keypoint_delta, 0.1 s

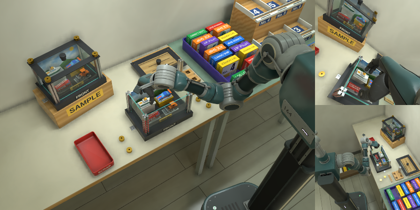R -44 906 781, -2 100 -1, -53 0 85, 53, tips 15 13 125, 23 81 125, 6 81 125, -10 40 66, -22 39 59. Base. Camera 1130, 0 78 63, 100 0 0

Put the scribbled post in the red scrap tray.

R493507458504499495499500502t500500500m500500500r500500500l500500500 B500500500
